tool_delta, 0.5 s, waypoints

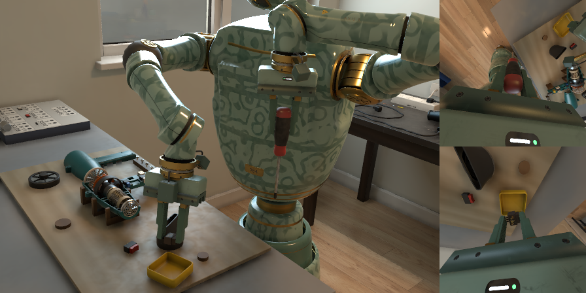R -77 484 737, -7 98 -19, 94 1 -33, 29. L 138 295 846, 0 100 0, -99 0 10, 29. Base. Camera 586, 1 37 93, 100 -4 0

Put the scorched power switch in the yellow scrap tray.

R496503522500498499495 L499500500500500500472 B500500500
